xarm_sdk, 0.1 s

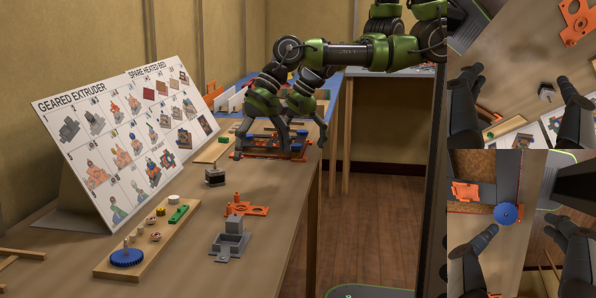R 293 97 52, -11 -2 -99, -97 -21 12, 75, tips 0 -47 145, 12 45 146, -12 45 146. L 369 328 97, 1 0 -100, 71 71 0, 122, tips 0 70 146, 12 -69 147, -12 -69 147. Base. Camera 146 1482 444, 26 -93 -28, -97 -26 -2
right.set_servo_cartesian([293.3, 96.8, 51.7, 173.4, 0.2, -77.6])
right.set_gripper_position(507)
right.move_thumb(0.0, -47.2, 145.1)
right.move_index(11.5, 45.0, 146.5)
right.move_middle(-11.5, 45.1, 146.2)
left.set_servo_cartesian([369.3, 327.6, 96.8, 179.8, 0.2, 135.0])
left.set_gripper_position(819)
left.move_thumb(0.0, 70.0, 145.8)
left.move_index(11.5, -68.6, 147.0)
left.move_middle(-11.5, -68.6, 146.8)
base.move(0.0, 0.0, 0.0)

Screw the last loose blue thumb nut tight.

right.set_servo_cartesian([297.0, 92.0, 50.2, 174.8, 0.2, -77.6])
right.move_thumb(0.0, -47.3, 145.2)
right.move_index(11.5, 45.8, 146.4)
right.move_middle(-11.5, 45.4, 146.2)
left.set_servo_cartesian([369.3, 327.8, 96.7, 179.8, 0.2, 135.0])
left.move_index(11.5, -69.3, 147.0)
left.move_middle(-11.5, -69.3, 146.9)
base.move(0.0, 0.2, 0.0)
